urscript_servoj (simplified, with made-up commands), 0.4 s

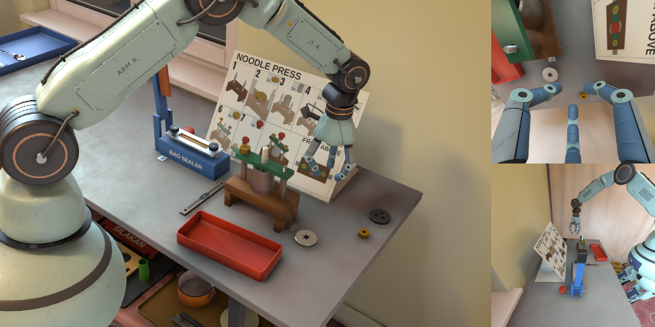R joints 29 42 80 5 52 8, 498 -291 901, 0 0 -100, 77 -64 0, 39, tips 0 -28 146, 23 14 146, -24 14 147. Torso joints 273. Base. Camera -400 -683 1586, 67 47 -58, 60 -80 5
servoj([0.5139, 0.7279, 1.3878, 0.0852, 0.9104, 0.1318])
rq_move(185)
set_thumb([0.000, -0.028, 0.146])
set_index([0.023, 0.014, 0.146])
set_middle([-0.024, 0.014, 0.147])
set_torso([0.273])
set_base([0.000, 0.000, 0.0000])

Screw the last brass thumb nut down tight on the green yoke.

servoj([0.5752, 0.8890, 1.2076, 0.0868, 0.9305, -0.4747])
set_index([0.023, 0.013, 0.146])
set_middle([-0.023, 0.014, 0.146])
